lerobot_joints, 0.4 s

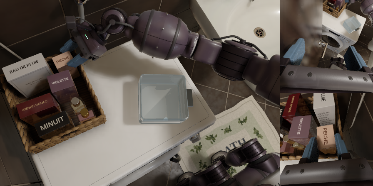R joints 5 51 33 55 -91 53 -63, 487 -805 976, 87 0 -50, 1 -100 1, 40. L joints 140 61 -109 143 41 -21 -88, 369 -33 1335, 37 -75 -55, -92 -40 -7, 94. Torso joints 309. Camera 527 -451 1643, -24 -22 -94, -87 49 11
{"right_j1.pos": 5.1, "right_j2.pos": 51.3, "right_j3.pos": 32.7, "right_j4.pos": 54.8, "right_j5.pos": -91.3, "right_j6.pos": 53.3, "right_j7.pos": -62.7, "right_grip.pos": 42, "left_j1.pos": 139.7, "left_j2.pos": 60.7, "left_j3.pos": -109.3, "left_j4.pos": 143.2, "left_j5.pos": 41.0, "left_j6.pos": -21.1, "left_j7.pos": -87.8, "left_grip.pos": 100, "t1.pos": 309.3}

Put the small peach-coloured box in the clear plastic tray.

{"right_j1.pos": 4.1, "right_j2.pos": 52.2, "right_j3.pos": 32.7, "right_j4.pos": 57.1, "right_j5.pos": -91.5, "right_j6.pos": 53.5, "right_j7.pos": -60.2, "right_grip.pos": 0, "left_j1.pos": 139.8, "left_j2.pos": 60.8, "left_j3.pos": -109.3, "left_j4.pos": 143.4, "left_j5.pos": 41.0, "left_j6.pos": -21.1, "left_j7.pos": -87.8, "left_grip.pos": 100, "t1.pos": 309.2}
